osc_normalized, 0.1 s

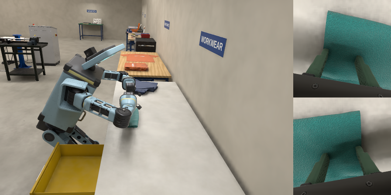R 404 -102 827, 1 0 -100, -3 -100 0, 55. L 418 109 827, 0 1 -100, -2 -100 -1, 55. Base. Camera 368 -1464 1614, 11 91 -39, 99 -10 5

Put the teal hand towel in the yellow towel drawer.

[0.001, 0.001, -0.004, 0.000, 0.000, 0.000, -0.01, 0.000, 0.000, 0.000, 0.000, 0.000, 0.000, 0.00, 0.000, 0.000, 0.000]
